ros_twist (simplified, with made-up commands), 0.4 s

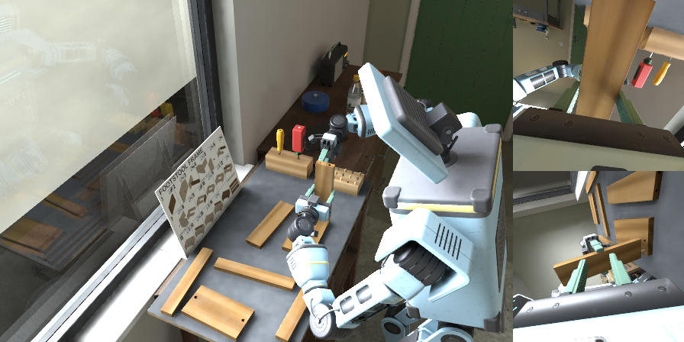R 451 -206 1034, -1 96 -30, 0 -30 -96, 40. L 405 -116 1007, -1 -100 2, 100 -1 0, 64. Base. Camera 37 1062 2078, 37 -69 -62, -89 -45 -4

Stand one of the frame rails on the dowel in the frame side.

right_twist: {linear: {x: 0.021, y: 0.093, z: -0.075}, angular: {x: 0.65, y: 0.01, z: -0.02}}
right_gripper: {position: 0.040}
left_twist: {linear: {x: 0.000, y: 0.001, z: 0.001}, angular: {x: 0.00, y: -0.01, z: 0.00}}
left_gripper: {position: 0.054}
cmd_vel: {linear: {x: 0.000, y: 0.000}, angular: {z: 0.000}}
